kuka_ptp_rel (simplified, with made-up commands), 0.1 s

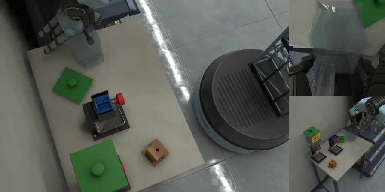R joints 12 63 -17 69 4 43 -28, 852 -364 83, 3 -23 -97, 99 10 1, 127, tips 0 -77 176, 30 124 157, 0 74 178, -30 121 160. Torso joints 582. Camera 926 232 1075, -19 -27 -94, -92 39 8

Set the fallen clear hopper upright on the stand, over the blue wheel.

PTP_REL {A1 0.16, A2 0.57, A3 0.09, A4 -0.23, A5 0.02, A6 -0.37, A7 0.00}
GRIP(121.2)
SET_thumb({thumb_x 0.0, thumb_y 3.6, thumb_z 0.0})
SET_middle({middle_x 0.0, middle_y -2.7, middle_z 0.0})
